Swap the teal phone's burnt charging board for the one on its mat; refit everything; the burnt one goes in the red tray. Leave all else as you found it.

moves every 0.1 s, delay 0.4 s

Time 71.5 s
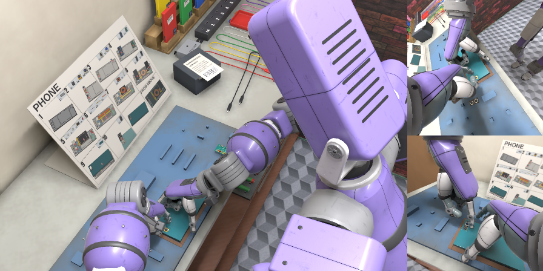C551 R480749382483593469411499546065t515493624i516601625m506544571r490541563e558717444 L465743364483593467461463416000t533422594i528377615m505460564r490462558e465677289

R504501509511500495500 L497509475511501494500i500502500
R503503506507500496500 L497509483508500496500i500501500
R501504504505501498500 L498506489505500497500
L499503495
hold
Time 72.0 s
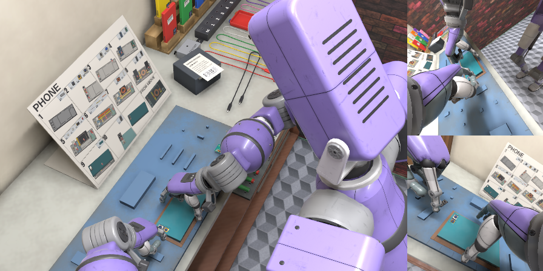C551 R483749389494600493411498546064t515492624i515601625m506543574r490540566e550713443 L463742351494599488455487412000t533422594i529389621m505460564r490462558e474676268

R500500500 L500500500500500500500
hold
hold
hold
Lt500502502
Lt499515515i496501501m501499501r500500501
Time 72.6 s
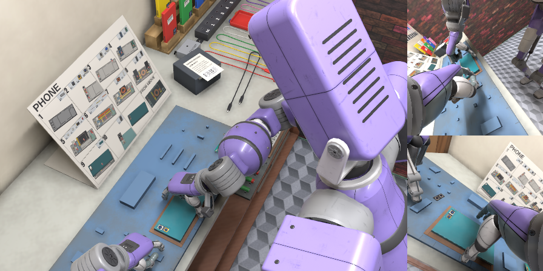C551 R484750391498600501411498546064t515492624i515601625m506543574r490540566e549713442 L463744346498600497455496411000t533422594i529390621m505460564r490462558e478677263

Lt493547531i491502502m501498505r500499503
Lt486574528i490504502m501499506r500499504
Lt486570516i491504502m501498507r500498506
Lt488550500m500498505
Lt493525495i497501500m500498504r500498504
Lt497511497r500499502
hold
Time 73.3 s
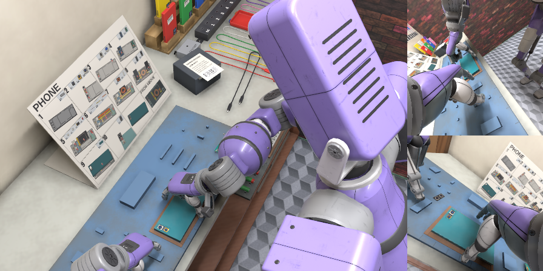C551 R484750391498600501411498546064t515492624i515601625m506543574r490540566e549713442 L463744346498600497455496411035t524475627i519393623m506459569r490462562e478677263

hold
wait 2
R501503500 L508503507501500499500t500495501i500512502
R501506500 L517506515t500489501i500518498
R501507500 L524509521501500499500t500488501i500517495
R501506500 L527510524502500499500t500488500i500513488
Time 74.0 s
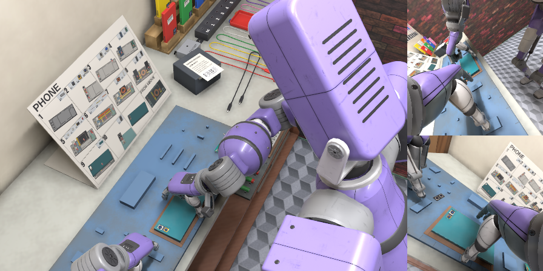C551 R484750391498600501411498546064t515492624i515601625m506543574r490540566e549713442 L463744346498600497455496411072t515513623i515394623m506457574r490460566e478677263

R500504500 L520507518t500489494i501512485
R500503500 L511504509501500500500t500488487i501511489
R500502500 L505502504t500488483i500503494
Lt500490487i500502499
Lt499498500i500504499
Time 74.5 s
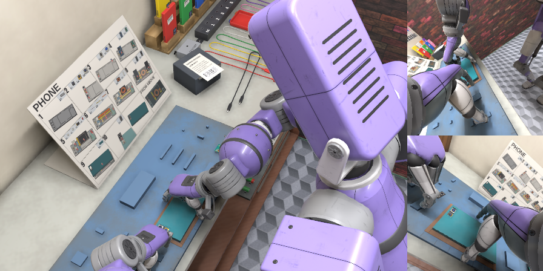C551 R485752391498600501411498546064t515492624i515601625m506543574r490540566e550714442 L471747353500600498454498411051t516501624i515413621m506457574r490460566e476680266

Lt500492503i502512497m500500498r500500498
Lt500498498i500501500m500499500r500500499
Lt501499495m500500501r500501500
Rt500504500i500495500 Lm500500501r500500501
Rt500509500i500489500 Lt500500498
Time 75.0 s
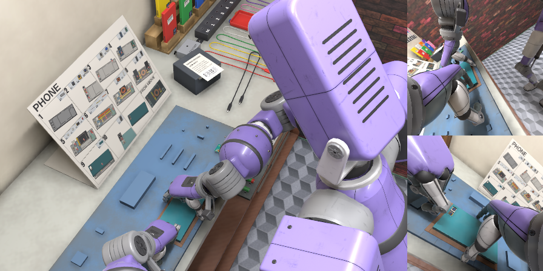C551 R485754391498600501411498546064t515492624i515601625m506543574r490540566e550714442 L475749357500600500454500411028t516483608i516424608m506457574r490460566e475681268

Rt500511499i500487496 Lt500499500i500499500
Rt500510496i500493498
Rt500505497i500499501
Rt500507500i500493501
Rt500511503i501483500m500500498r500500498
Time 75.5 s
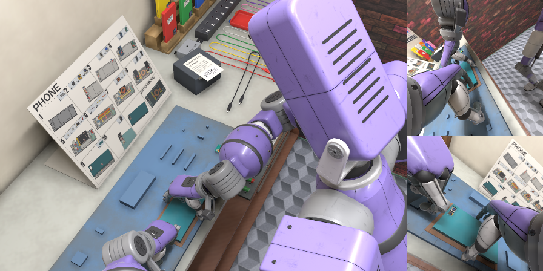C551 R485754391498600501411498546058t515496624i515595625m506543574r490540566e550714442 L475749357500600500454500411025t516482606i516427608m506456574r490460566e475681268

Rt500519502i501475498m500500497r500500497
Rt501523501m500500497
Rt501523499m500500497r500500497
Ri502478498m500500497r500500497
Rm500500497
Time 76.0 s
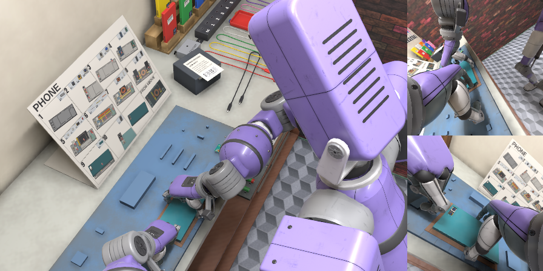C551 R485754391498600501411498546049t515503623i515591624m506543574r490540566e550714442 L475749357500600500454500411024t516480607i516426608m506456574r490460566e475681268

Rm500500497r500500497
hold
Rm500500497r500501497
R500499500
R500498500m500500497r500501498
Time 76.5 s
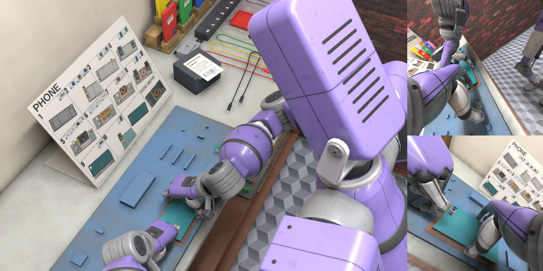C551 R484754391498600501411498546048t515504624i515590623m506543569r490540561e550714442 L475749357500600500454500411024t516480607i516426608m506456574r490460566e475681268

R500497500
R500497500m500501498r500501499
R500498500
R500498500
Rr499501499
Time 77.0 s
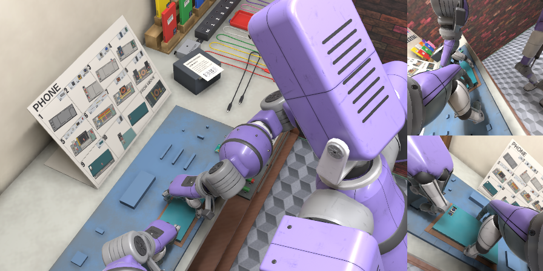C551 R485753391498600501411498546048t515504624i515590623m506544564r490541557e550714442 L475749357500600500454500411024t516480607i516426608m506456574r490460566e475681268

hold
hold
R500498500
R500496499
R500494499
R500494500
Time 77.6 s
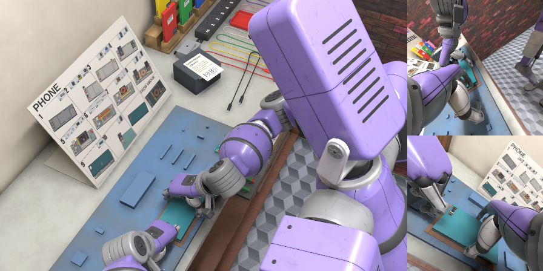C551 R485752391498600501411498546049t515503624i515590623m506544563r489543556e550714442 L475749357500600500454500411024t516480607i516426608m506456574r490460566e475681268

R499495500
hold
R500499500
hold
hold
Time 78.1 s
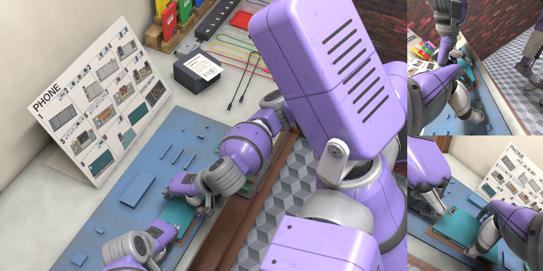C551 R485750391498600501411498546049t515503624i515590623m506544563r489543556e549713442 L475749357500600500454500411024t516480607i516426608m506457574r490460566e475681268

hold
R489499506e495494503
R478498512499500499500e492490504 Le499497500
R469499516e491490503
R463499519
R460499521499500500500
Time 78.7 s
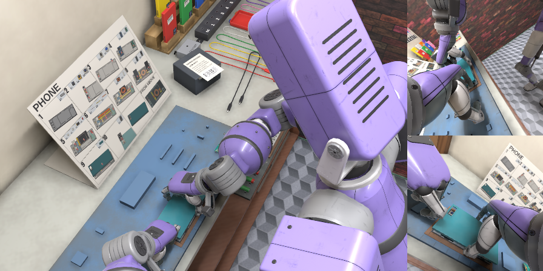C551 R484749391498600501411498546049t515503624i515590623m506544563r489543556e549713442 L475749357500600500454500411024t516480607i516426608m506456574r490460566e475681268

R461500520 L500500500
R465502518
R472505515499500500500e490493497
R480505511
R488504507
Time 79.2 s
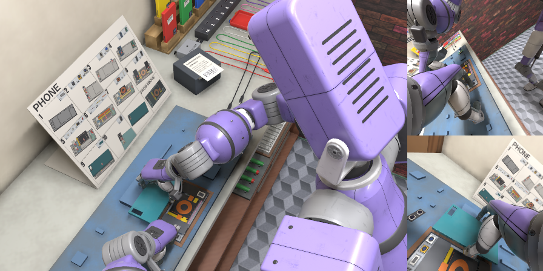C551 R465749401500600499411500546049t515503624i515590623m506544563r489543556e543708443 L475749357500600500454500411024t516480607i516426608m506456574r490460566e475681268

R494505503
R499506501
R501505500500500501500
R500504500
hold
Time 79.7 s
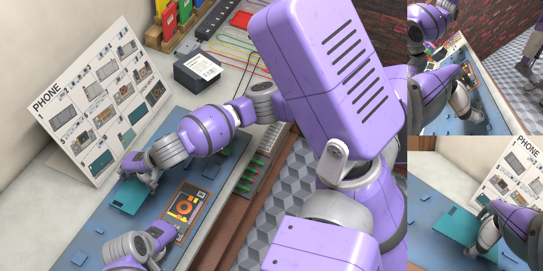C551 R454751407500600498411501546049t515503624i515590623m506544563r489543556e538705441 L475749357500600500454500411024t516480607i516426608m506456574r490460566e475681268

hold
hold
R500501500t500511500i501489500 L507500512
Rt499500500i500500501 L514501526
Rt500499500i500501501 L520502538
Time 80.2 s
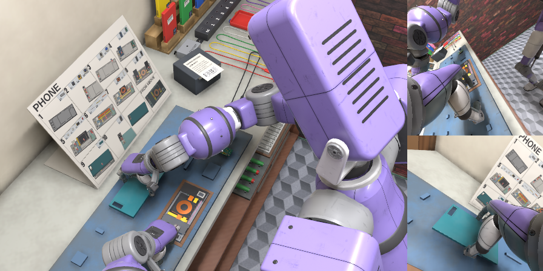C551 R453753408499600498411500546049t515503624i515590623m506544563r489543556e538706440 L475749357500600500454500411024t516480607i516426608m506456574r490460566e475681268

Rt500499500i500502502 L523504542e486509537
Rt500498500i500501501 L518505532
R500500500t500498500i500502501 L510504518
R500498499t500492500i500507500m500499504r500498504 L504502506
R500496499t500490500i500510500m500500506r500499505
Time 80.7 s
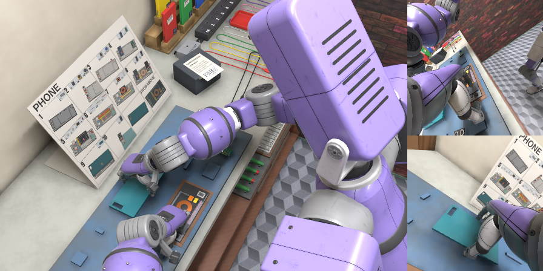C551 R453753407499600498411500546052t515502624i515592624m506544563r489543556e538706440 L482750370500600499454500411024t516480607i516426608m506457574r490460566e471684276

R500494500m500500506r501499505 L500500500
R500493501m500500506r501499506
R500490500m500500505
R501489500m500500504r500499504
R500492500m500500503
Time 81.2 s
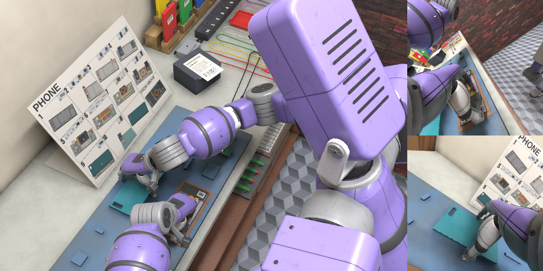C551 R453752407499600498411500546066t515492624i515602625m506544567r489542559e538706440 L486751377500600500454500411024t516480607i516426608m506457574r490460566e469686285

hold
Rr500500501
R500500500
R502500499t500504501i500495501
R512500495496500502500t500510501i500489501
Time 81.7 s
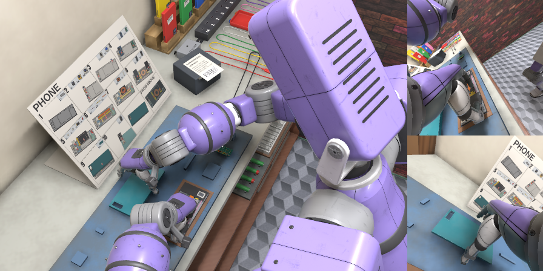C551 R453748407499600498411500546068t515490624i515603624m506544573r490540565e538704441 L486751377500600500454500411024t516480607i516426608m506457574r490460566e469686285

R525500491492500504500t500513500i500486498e522508514
R537500487489500506500t500510498i500489494e533511518
R544501483487500507500t500508493i500489487e542514518
R547501482485500508500t500509487i501489485e547514516
R546503482485500507500t500511484i501489488e548513513
R538511485488500506500t500510488i501490494e542511508
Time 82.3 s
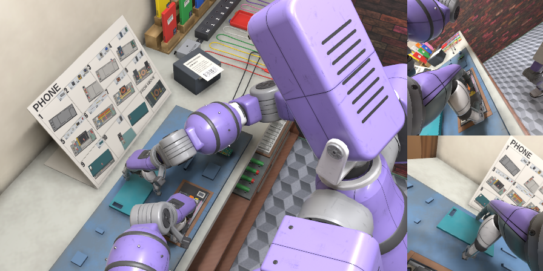C551 R458748405496600493411500546053t515499625i515592625m506544574r490540566e543706444 L486751377500600500454500411024t516480607i516426608m506457574r490460566e469686285

R529519489491500505500t501512493i501492498
R518518493494499503500t501502498i500500499
R510512496t501506498i501496498m500500498r500500498
R504508498499500500500t500502500i500499501m499500500r500499500
R501505499t500503500i500497501m500499500r500500501
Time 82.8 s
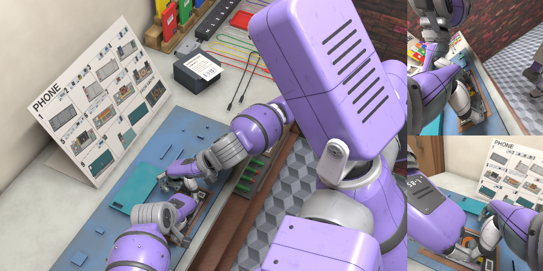C551 R482749395482593469412499547028t515516609i516574608m506544574r490540566e567713452 L486751377500600500454500411024t516480607i517426608m506457574r490460566e469686285

Rt501502500m500500501r500500501
Rt500502499i500496499m501500500r500501500
Rt500501500i500500499
Ri500501500
L500501500
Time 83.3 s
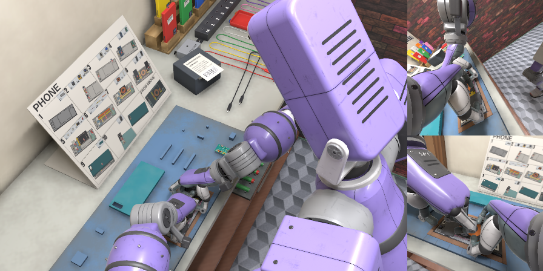C551 R487756393480591463411499546018t516523606i517569608m506543574r490540566e574716451 L486751377500600500454500411024t516480607i517426608m506457574r490460566e469686285

R500502500m499500500 L500506500
R500504500 L500510500
R500505500 L499511500
R500507500 L499509500
R500509500 L500507500
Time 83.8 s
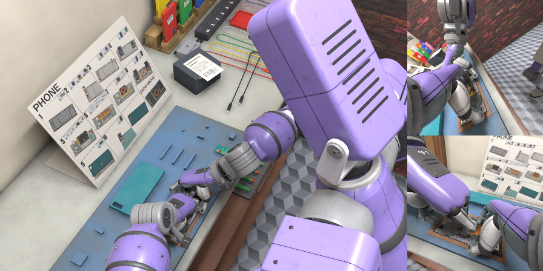C551 R487756393480591463411499546016t517525606i517569607m507543574r490541566e574715451 L486751377500600500454500411024t516480607i517426608m506457574r490460566e469686285

R500511500t500500501 L500505500
R500511500 L499504500
R500511500t500502501i500497500m500500499r500500499
Rt499505500i500495499m501500497r500500497
Rt500507500i501493499
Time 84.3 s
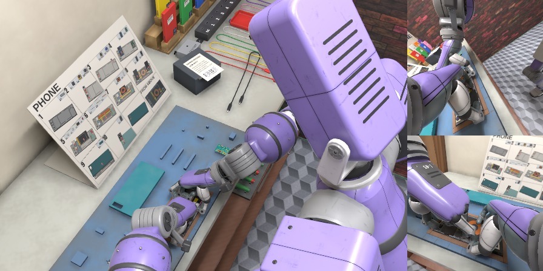C551 R487757393479590463411498546016t517525605i517569607m506543574r490541566e575716451 L486756377500600500454500411024t516480607i517426608m506457574r490460566e469689286

Rm500500497r500500497
R500510501m500500497r500500497
Rt499503501i500499501m500500497 L499501501
Rt498501502i499501502m500500497r500500497
Rt498499502i499503502m500500497r500501497
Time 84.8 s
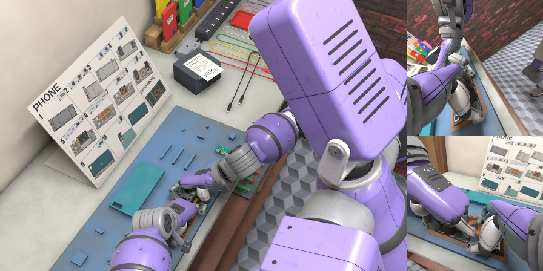C551 R487757393479590463411498546013t518526604i518567605m506543572r490541563e575716451 L486757377500600500454500411024t516480607i517426608m506457574r490460566e469689286

Rt498498502m500501498r500501498 L499500500
Rt498497502m500501500r500501501
R500510501t498497503i499504503m500500502r500500503
R500510501m500499503r500499503
Rm500499503r500499503
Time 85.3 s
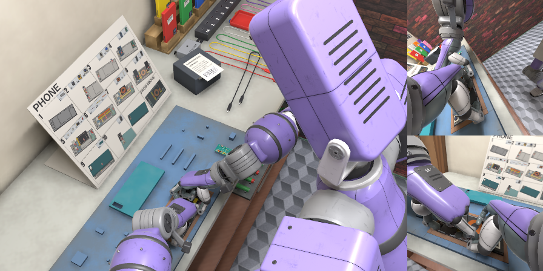C551 R487757392479590463411498546010t519529603i518564605m506544566r490542558e575716451 L486757377500600500454500411024t516480607i517426607m506457574r490460566e469689286

Rm500500503
Rr500500502
Rt498497503i499505503m500500502
Lt500496500i500505500
Rr500500501
Rm500500501
Lt501497500i501505500
Li501505500
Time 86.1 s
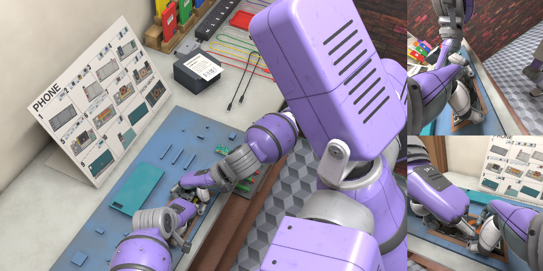C551 R487757392479590463411498546010t519529603i518564605m506544571r490541563e575716451 L486757377500600500454500411024t516480607i517426607m506457574r490460566e469689286

Lt501498500
Lt500497500i500499500
Lt500496500
Lt500499499i500503499
Lt500498498i501506498m500500498r500500498
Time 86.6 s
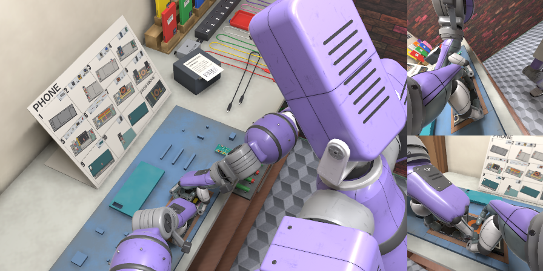C551 R487757392479590463411498546010t519529603i518564605m506543572r490541564e575716451 L486757377500600500454500411016t517475607i517432608m506457574r490460566e469689286

Lm500500497r500500497
Lm500500497
L499500500t500497499m500500497r500500498
L499499500r500499498
L499497500
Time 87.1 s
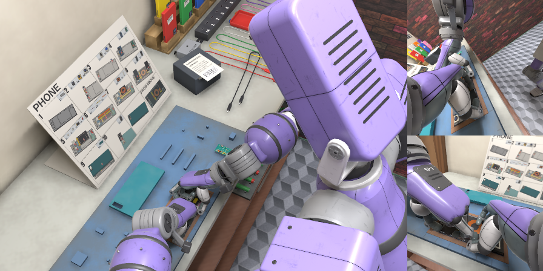C551 R487757392479590463411498546010t519529603i518564605m506543572r490541564e575716451 L486757377500600500454500411015t517474606i517433608m506456573r490460565e469689286

L499497500
L499496500
L499495500
hold
hold
hold
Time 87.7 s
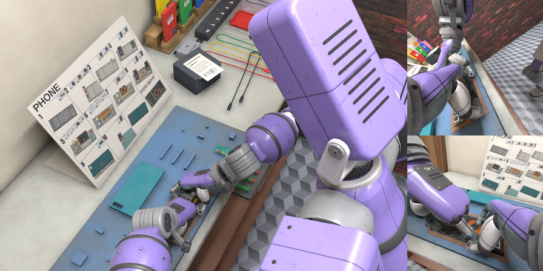C551 R487757392479590463411498546010t519529603i518564605m506543572r490541564e575716451 L486757377500600500454500411014t517474607i518433608m506456570r490459562e469689286

hold
hold
L499501501
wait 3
L499499500t500496498i500506498
L499497500m500500499
L499495501r500500499
L499494501
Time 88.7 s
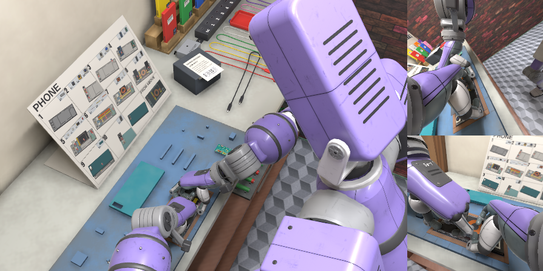C551 R487757392479590463411498546010t519529603i518564605m506543572r490541564e575716451 L486756377500600500454500411014t517474607i518433608m506456570r490459562e469688286

L499494500m500500499
L499494500
hold
Lr500500499
hold
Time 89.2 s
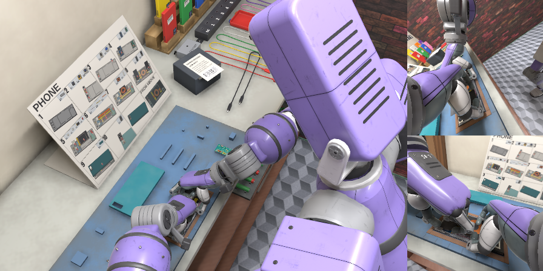C551 R487757392479590463411498546010t519529603i518564605m506543572r490541564e575716451 L486753377500600500454500411014t517474607i517433608m506456569r490459561e469688285

Lm500500499
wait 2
R500508501t498496503 L494498491499501498500
R500504501t498494503i499507503m500500501r500499501 L488496480498501497500e503490484
R500501501t497492503i498509503m500500502r500499502 L484497470497501497500e505489478
R501497501i498508502 L482500465497501496500e508492476
R501494500t498494501i499506501r500500501 L484505468497501496500
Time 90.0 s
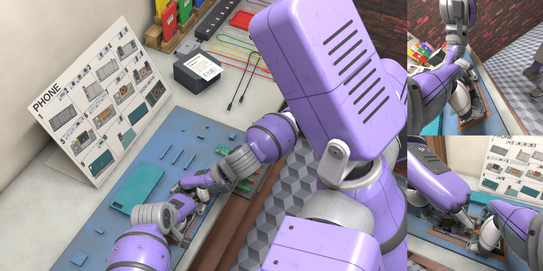C551 R487757392479590463411498546010t519529603i518564605m506543572r490541564e575716451 L486752377500600500454500411014t517474607i517433608m506456567r490459560e469687285

R500492500t499496501i499504501 L487510475497501496500
R499494502501496500500t500499500i500501500 L491511483
R499496504503491501500 L494509490498500499500
R500497505504487501500 L498508495
R499496506504484501500 L500506499
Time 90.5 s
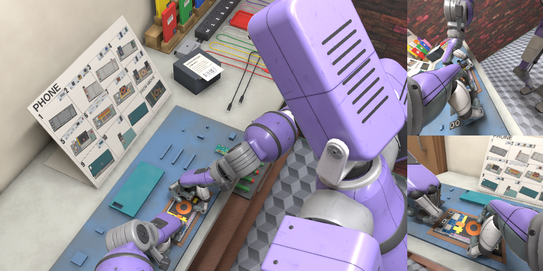C551 R487755393480591463411499546022t516521606i517573607m506543574r490540566e574716451 L478751361506600495453499412014t517474607i517433608m506456567r490459560e472683274

R499496505504483501500e498480514 L500505501
R499496506505482502500e497479514 L500504500
R500497506505482502500 L500503500
R500497505505482501500
R499497506505483501500
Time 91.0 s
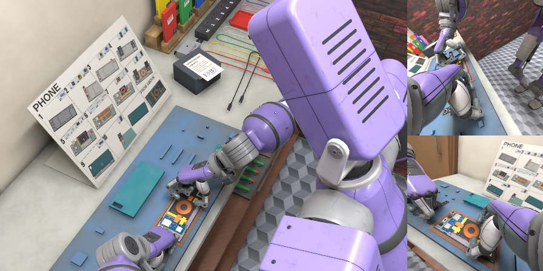C551 R487753395485592465404495529024t516520606i516574608m506543574r490540566e574710456 L475756356508599492452497412014t517474607i517433608m506456567r490459560e474684272

R499498506505483501500
R499498505505483502500
R499498505505483502500
R499499506505482501500
R499499506505482501500
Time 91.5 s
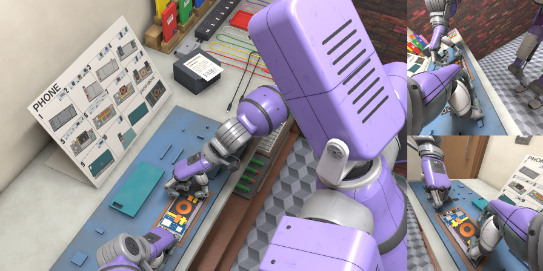C551 R487751398493595471401491494023t516520606i516574608m506543574r490540566e572700462 L475757356508599492452497412014t517474607i517433608m506456567r490459560e473685273

R500500505505483501500
R500500505505483501500
R499500505505482502500
R499501505505482502500e489489500
R500501505505483501500
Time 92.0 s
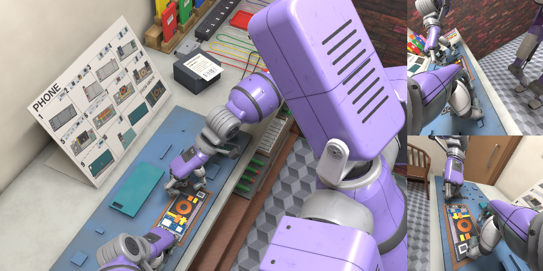C551 R486750401499598479408490461023t516520606i516574608m506543574r490540566e568691465 L475757356508599492452497412014t517474607i517433608m506456567r490459560e473685273

R500501505506483501500
R500501505506483501500
R499500505505483502500
R500501504504484501500
R500501503504487501500
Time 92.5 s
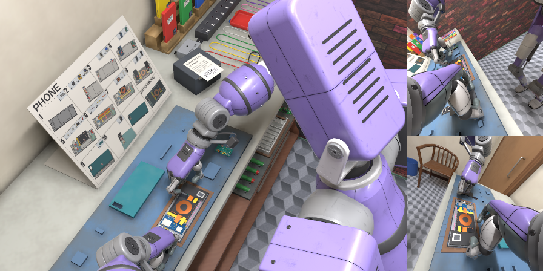C551 R486750405501599489426493433023t516520606i516574608m506543574r490540566e563685465 L475757356508599492452497412014t517474607i517433608m506456567r490459560e473684273

R500500503503491501500
R500500502502495500500
R500501501501498500500
hold
hold
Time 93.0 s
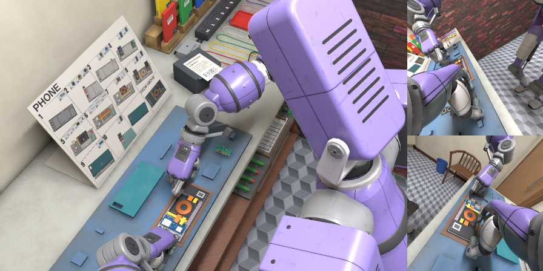C551 R486751407500600498450499414023t516520606i516574608m506543574r490540566e559685464 L475757356508599492452497412014t517474607i517433608m506456567r490459560e473685273

R500500500
hold
hold
L501500500
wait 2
L500500499
hold
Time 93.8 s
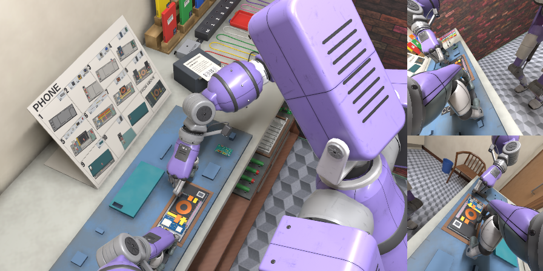C551 R486751408500600500454500411023t516520606i516574608m506543574r490540566e558685464 L475757356508599492452497412014t517474607i517433608m506456567r490459560e473685273

hold
Lt500498499i501503499
Lt500501500i500501500
Li500499500
Lt500502500i500498500
Lt500503500i500496500
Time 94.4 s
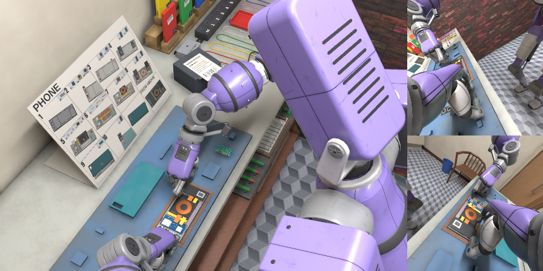C551 R486751408500600500454500411023t516520606i516574608m506543574r490540566e558685464 L475757356508599492452497412014t517474607i517433608m506456567r490459560e474684272

Lt499503500i499496500
Lt498508500i498491499m500500503r500501502
Li499492499m500500505r500501504
Lm500500505r500501505
Lt500502500m500500504r500500504
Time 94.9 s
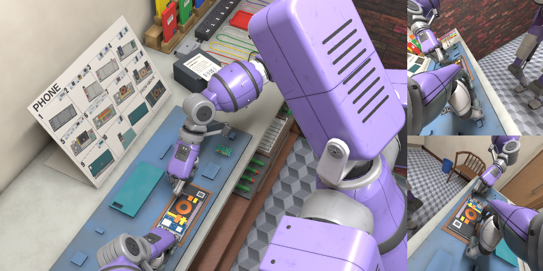C551 R486751408500600500454500411023t516520606i516574608m506543574r490540566e558685464 L475757356508599492452497412016t517476607i517432608m506456567r490459560e474684272

hold
hold
Lm500500501
hold
hold
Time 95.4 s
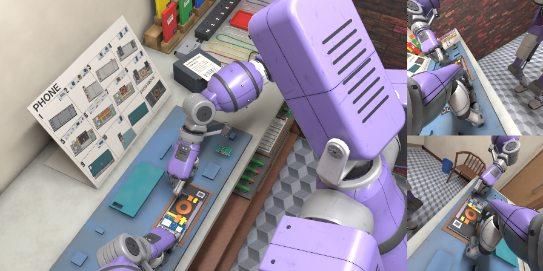C551 R486751408500600500454500411023t516520606i516574608m506543574r490540566e558685464 L475757356508599492452497412029t515484607i516422607m506457573r490460565e474684272

hold
L500499500
L500498500
L500495500
L500492500
L500488500
L500482500
L500483500
hold
